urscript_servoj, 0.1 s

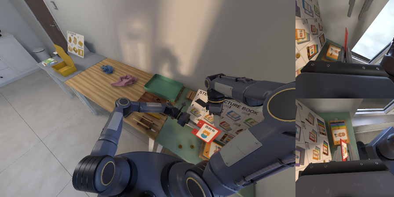R joints -25 18 -35 103 -29 88 124, 319 -349 1030, -48 -29 -83, -78 57 26, 24. L joints 0 99 57 74 7 48 -83, 330 -292 924, -58 -82 -3, -75 51 42, 3. Torso joints 509. Base. Head 4 50. Camera 50 5 1518, 64 5 -77, 7 -100 0
servoj([-0.4296, 0.3184, -0.6085, 1.8025, -0.5122, 1.5404, 2.1658]) # right
rq_move(199) # right
servoj([0.0040, 1.7201, 0.9875, 1.2904, 0.1179, 0.8413, -1.4543]) # left
rq_move(247) # left
set_torso([0.509])
set_base([0.000, 0.000, 0.0000])
set_head([0.0713, 0.8720])

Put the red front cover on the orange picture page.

servoj([-0.4193, 0.3037, -0.6174, 1.7885, -0.5270, 1.5548, 2.1404]) # right
servoj([-0.0643, 1.7477, 0.9266, 1.2906, 0.2206, 0.7463, -1.2380]) # left
rq_move(255) # left
set_base([0.000, 0.000, 0.0005])
